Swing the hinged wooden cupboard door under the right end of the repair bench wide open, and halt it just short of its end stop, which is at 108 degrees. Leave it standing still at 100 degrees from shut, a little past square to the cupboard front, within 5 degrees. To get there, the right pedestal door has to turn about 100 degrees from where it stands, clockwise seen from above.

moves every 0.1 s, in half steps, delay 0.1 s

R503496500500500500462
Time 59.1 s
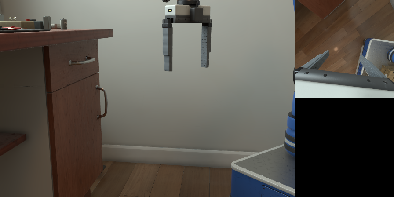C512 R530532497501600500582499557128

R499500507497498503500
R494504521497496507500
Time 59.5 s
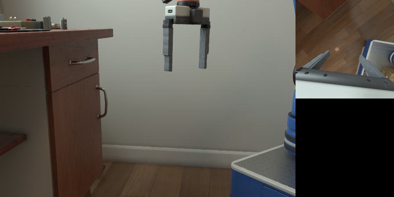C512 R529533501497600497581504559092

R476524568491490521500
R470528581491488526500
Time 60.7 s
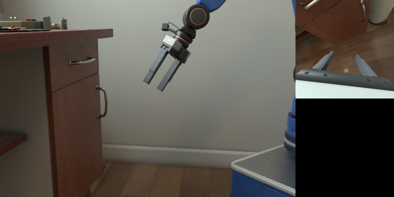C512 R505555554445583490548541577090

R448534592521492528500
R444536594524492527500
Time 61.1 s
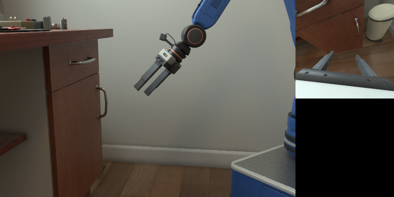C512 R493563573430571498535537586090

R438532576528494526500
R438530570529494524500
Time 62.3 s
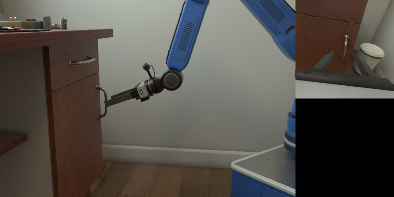C512 R459578600408535515517500599090

hold
hold
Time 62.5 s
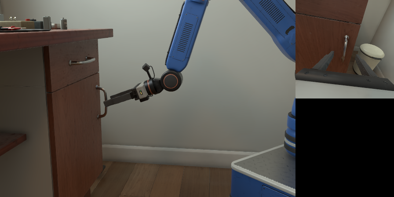C512 R459578600407534516517500599090

R503496500
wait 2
R503492500
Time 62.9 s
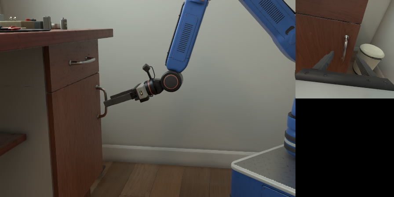C512 R459579600407534516517500599090

hold
hold
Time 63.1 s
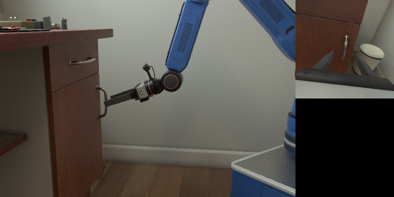C512 R459578600407534516517500599090

hold
R482504500500500500460
R463512501498500499460
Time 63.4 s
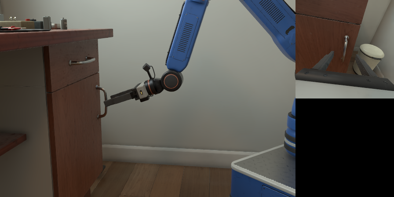C512 R459578600407534516517500599090

R462514502498500499460
R475506503
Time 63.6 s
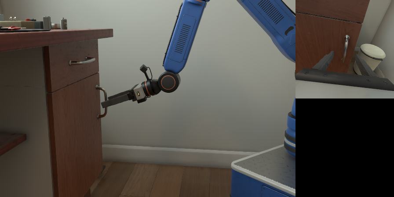C512 R454581600407535516517500599082

R489500501500500500460
R498496499502500501460
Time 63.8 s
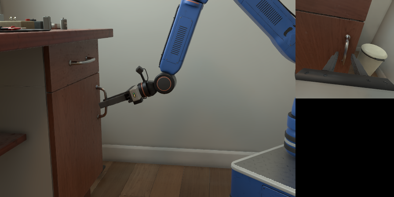C512 R452581601408535516517500599050

R501494498502500501460
R500496500500500500460
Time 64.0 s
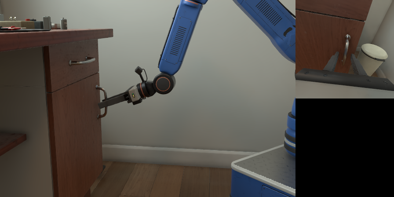C512 R452582600407534516517500599026

R500494500500500500488
R502494501
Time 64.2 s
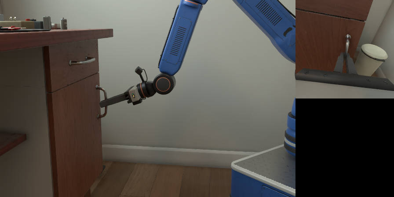C512 R452582600408535516517500599011

R508494499500502500500
R518494497500504500500
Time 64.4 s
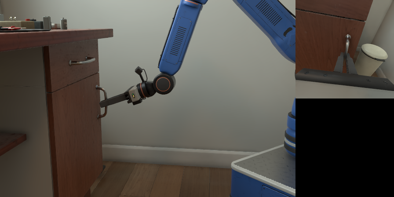C512 R452582600407535516517500599011

R532494492500508500500
R547494487500510500500
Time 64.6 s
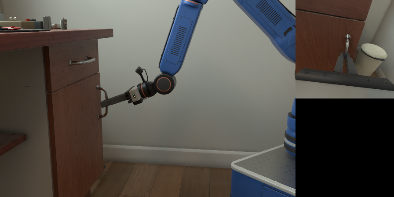C512 R454582600408535518519500598011

R565496478500512500500
R576496469500514500500
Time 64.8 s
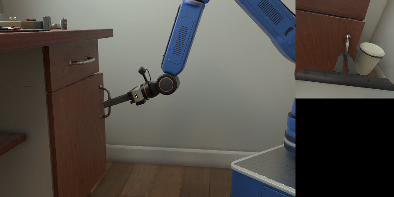C512 R457582599409535521522500597011

R588496461501518498500
R595496453500520497500
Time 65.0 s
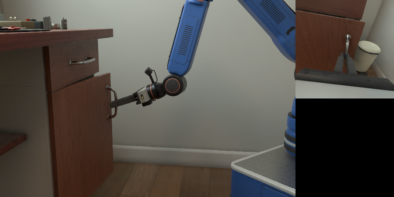C512 R465581596410534526528501596011

R594498445498520496500
R589498441499518494500
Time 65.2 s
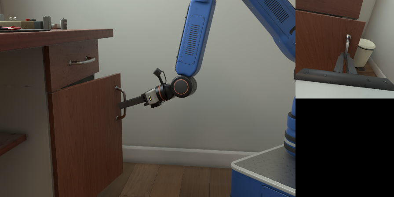C512 R475581592412535533536501593011

R587498434499518494500
R584498429499520494500
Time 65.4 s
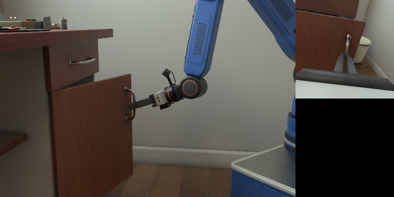C512 R487581585417536542545501589011

R579498425498520493500
R574500421498518493500
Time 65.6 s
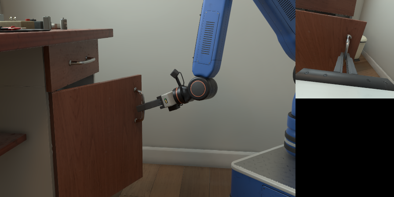C512 R494581580420537547551501586011

R571500416497518495500
R566500412495518493500
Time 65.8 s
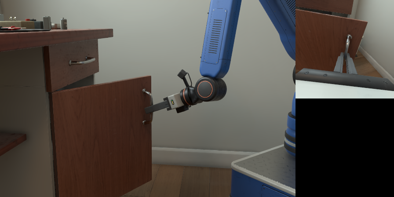C512 R503581572425539553558501581011

R559500409496518492500
R554500405496518492500
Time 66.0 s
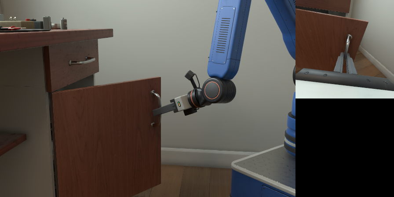C512 R510582564430541559565501576011

R550500401494518492500
R542500400491518492500
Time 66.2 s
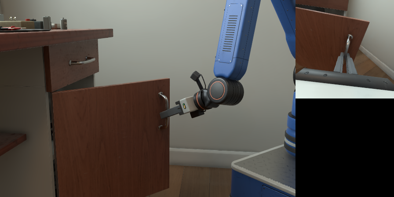C512 R519582552438544565572500569011

R536500398491516492500
R532500394494516492500
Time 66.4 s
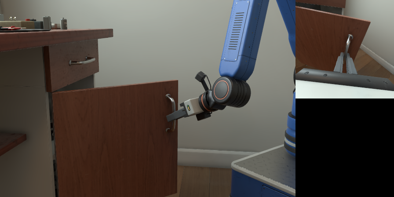C512 R524582541445548568578501563011

R525500394491518492500
R520500393491518492500
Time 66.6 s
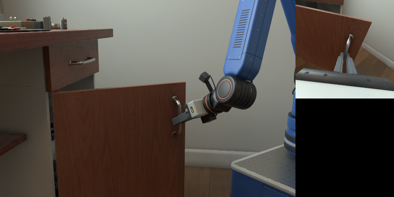C512 R528582530451550571583500556011

R513500392488518493500
R506502391488518493500
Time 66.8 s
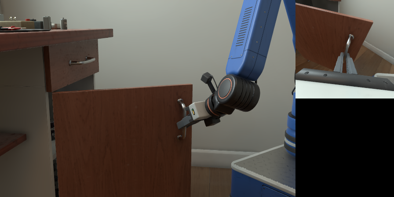C512 R530582519458554573587500549011

R500502392488518493500
R494502390487516494500
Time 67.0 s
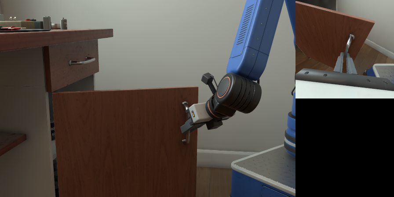C512 R532582511464557574590500543011

R487502392484518495500
R483502394484518495500
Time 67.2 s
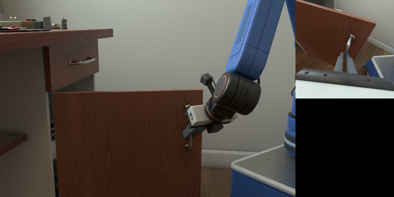C512 R532583499471561574593500536011

R476502396484518495500
R472502398484518497500
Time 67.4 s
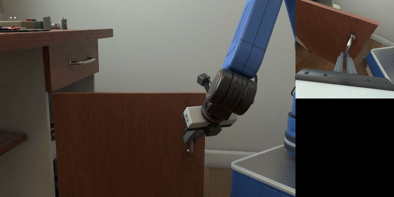C512 R531583487478565573596500529011

R469502408484516497500
R469502421484514497500
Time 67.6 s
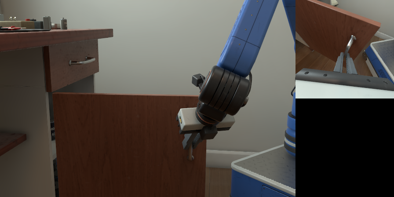C512 R529583476485569571598500521012

R471500438486512499500
R474500453490508500500
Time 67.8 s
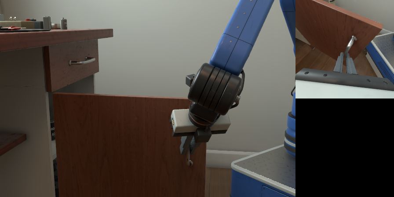C512 R526583465491574567599500513012

R478500470493506499500
R484500482
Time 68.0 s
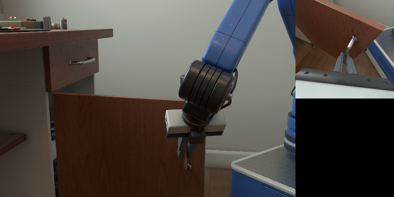C512 R524584460494575565600500510012

R488500493497500500500
hold
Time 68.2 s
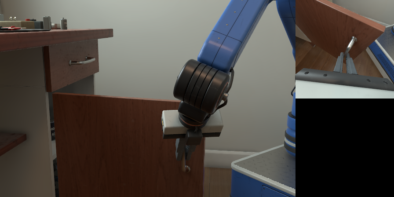C512 R523584458495576565600499508012

hold
hold
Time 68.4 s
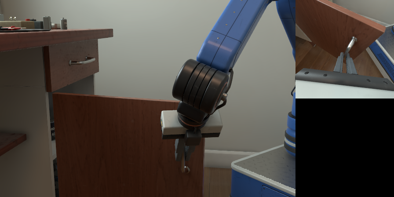C512 R523584458495576565600499508012

R495500506499498502522
hold
hold
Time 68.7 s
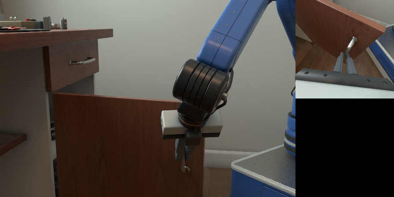C512 R523584458495576564600500509012

hold
hold
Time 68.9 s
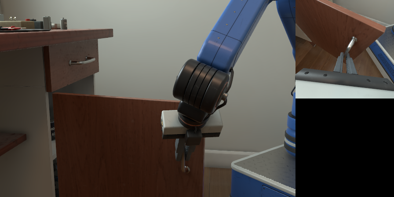C512 R523584459495576564600500509026

hold
R501488493
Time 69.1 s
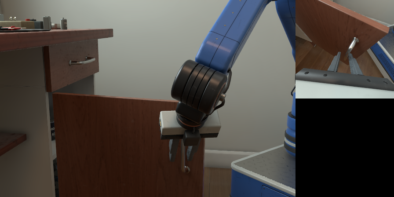C512 R522584459494576564600500509034

R501478483
R502462468
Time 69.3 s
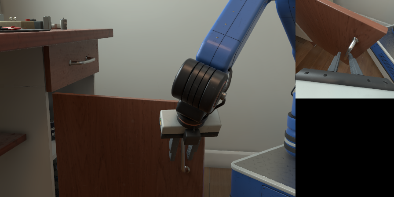C512 R522583458494577564600500509034

R504448454
R501440439
